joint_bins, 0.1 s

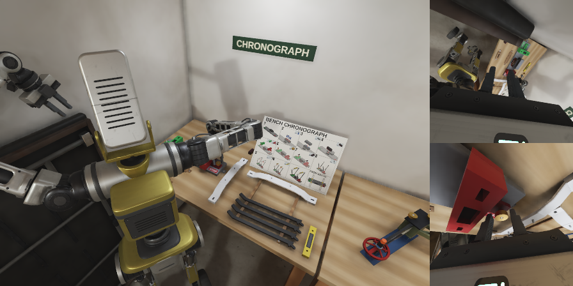R joints 65 81 -87 101 -83 96 30, 265 -416 53, -49 9 -87, -18 -98 0, 36. L joints -15 130 60 98 148 -92 91, 330 181 503, 15 -38 -91, 64 -66 38, 26. Torso joints 430. Base. Camera -547 -18 886, 72 -34 -61, -43 -90 -1

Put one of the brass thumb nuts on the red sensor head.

128 128 128 128 128 129 128 95 128 128 128 128 128 128 128 61 128 128 128 128
